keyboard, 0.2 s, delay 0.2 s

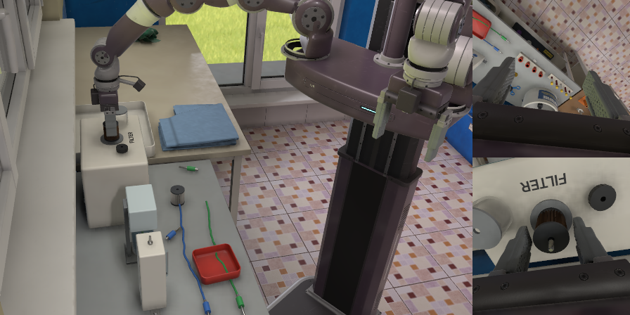R -315 758 1271, 0 100 0, 25 1 -97, 58. L 336 473 791, 0 100 0, 73 0 -68, 94. Base. Camera 1019, 3 55 83, 100 -6 0

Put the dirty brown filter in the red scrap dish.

R> x19
